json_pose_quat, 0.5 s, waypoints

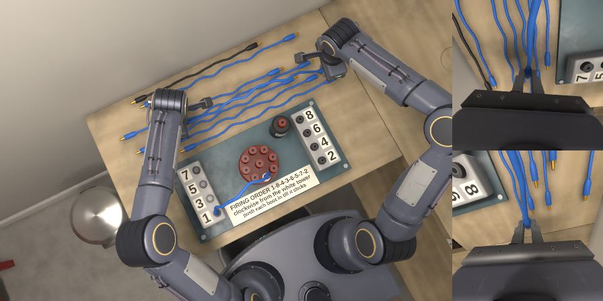R 532 -317 97, -1 -10 -99, 98 -19 1, 14. L 572 131 81, 1 3 -100, -97 23 0, 14. Base. Camera 296 116 1138, 14 -7 -99, -44 -90 0
{"right": {"position": [0.532, -0.317, 0.097], "rotation": [0.036, 0.769, 0.637, -0.036], "gripper": 0.014}, "left": {"position": [0.572, 0.131, 0.081], "rotation": [0.013, -0.621, 0.784, 0.009], "gripper": 0.014}, "base": [0.000, 0.000, 0.000]}

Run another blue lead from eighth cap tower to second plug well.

{"right": {"position": [0.424, -0.270, 0.100], "rotation": [-0.126, 0.745, 0.638, 0.146], "gripper": 0.000}, "left": {"position": [0.487, 0.038, 0.107], "rotation": [-0.194, -0.469, 0.855, -0.107], "gripper": 0.000}}
